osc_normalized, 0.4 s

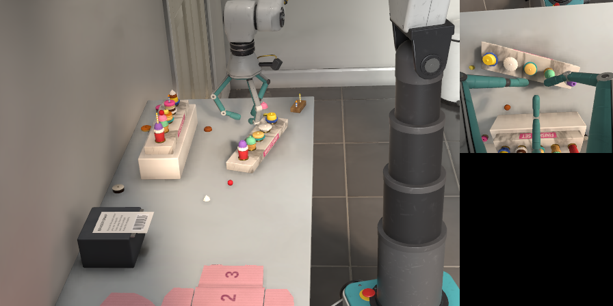R 344 -265 68, 0 0 -100, 74 67 0, 33, tips 0 -23 168, 20 12 167, -20 11 167. Base. Camera 589 1445 964, -10 -87 -49, -99 15 -8

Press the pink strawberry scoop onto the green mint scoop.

[-0.205, -0.569, -0.087, -0.008, 0.003, 0.022, 0.62, 0.000, 0.000, 0.000, 0.000, 0.000, 0.000, 0.000, 0.000, 0.000, 0.000, 0.000, 0.000]
